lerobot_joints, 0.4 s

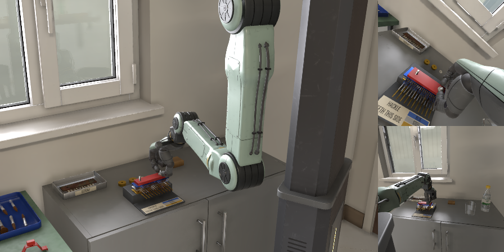R joints 37 -7 105 7 -61 -11, 460 -239 880, 0 0 -100, 89 -46 0, 8, tips 22 37 129, 23 76 131, 8 52 89, -13 48 80. Torso joints 795. Base. Camera -319 1050 1653, 43 -83 -36, -88 -47 2
{"j1.pos": 37.1, "j2.pos": -7.2, "j3.pos": 104.9, "j4.pos": 6.5, "j5.pos": -61.4, "j6.pos": -11.4, "grip.pos": 7, "thumb_x.pos": 21.8, "thumb_y.pos": 36.6, "thumb_z.pos": 128.8, "index_x.pos": 23.5, "index_y.pos": 75.6, "index_z.pos": 131.0, "middle_x.pos": 8.0, "middle_y.pos": 52.1, "middle_z.pos": 89.0, "ring_x.pos": -13.4, "ring_y.pos": 48.4, "ring_z.pos": 79.7, "t1.pos": 795.1, "forward.pos": 0.0, "left.pos": 0.0, "turn_left.pos": 0.0}

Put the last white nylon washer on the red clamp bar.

{"j1.pos": 37.0, "j2.pos": -5.8, "j3.pos": 107.2, "j4.pos": 6.2, "j5.pos": -65.0, "j6.pos": -10.8, "grip.pos": 5, "thumb_x.pos": 21.9, "thumb_y.pos": 36.2, "thumb_z.pos": 128.8, "index_x.pos": 23.6, "index_y.pos": 73.4, "index_z.pos": 130.9, "middle_x.pos": 8.0, "middle_y.pos": 52.1, "middle_z.pos": 90.2, "ring_x.pos": -14.4, "ring_y.pos": 48.4, "ring_z.pos": 79.8, "t1.pos": 795.1, "forward.pos": 0.1, "left.pos": 0.0, "turn_left.pos": 0.0}
